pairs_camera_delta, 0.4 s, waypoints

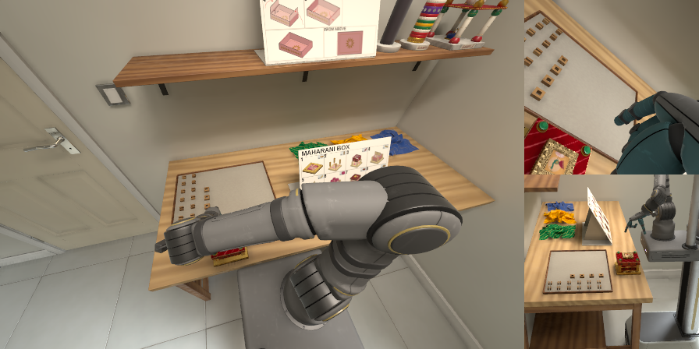R -136 158 510, 0 66 75, 4 -75 66, 62, tips 13 -11 103, 13 89 104, 6 37 62. Base. Camera 715, 0 -67 -75

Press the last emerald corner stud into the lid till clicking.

position x=-1 y=-12 z=-12 rotation rx=+0.1 ry=-3.6 rz=-3.9 grip=-1 thumb thumb_x=+0 thumb_y=+1 thumb_z=+0 index index_x=-1 index_y=+0 index_z=+0 middle middle_x=+0 middle_y=+0 middle_z=+0 | base forward=+0 left=+0 turn_left=+0.0
